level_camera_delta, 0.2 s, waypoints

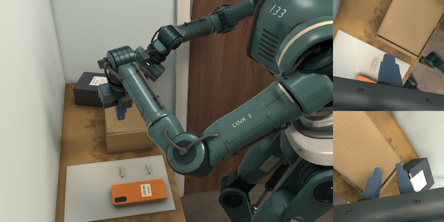R -124 668 1059, -65 75 -10, -75 -60 28, 28. L -130 646 867, -10 97 24, 91 -1 42, 0. Base. Camera 1571, 0 59 81, 100 0 0

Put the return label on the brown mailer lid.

R490493515495509515500 L500500500500500500501 B500500500
